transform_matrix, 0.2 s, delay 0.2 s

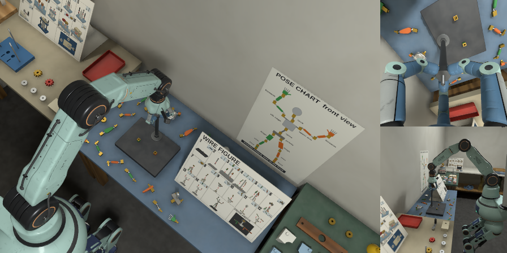R 514 -61 886, -1 0 -100, -52 86 0, 17, tips 0 -17 132, 13 8 132, -15 8 132. Base. Camera -41 -463 2192, 41 18 -89, 57 -82 9
matrix: -0.857 -0.515 -0.007 0.514 -0.515 0.857 -0.005 -0.061 0.009 0.000 -1.000 0.886; gripper: 0.017; thumb: 0.000 -0.017 0.132; index: 0.013 0.008 0.132; middle: -0.015 0.008 0.132
base: 0.000 0.000 0.000

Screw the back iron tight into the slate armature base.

matrix: -0.961 0.278 -0.008 0.515 0.278 0.961 -0.003 -0.061 0.007 -0.005 -1.000 0.887; gripper: 0.002; thumb: 0.000 -0.006 0.125; index: -0.002 -0.001 0.120; middle: 0.001 -0.001 0.120
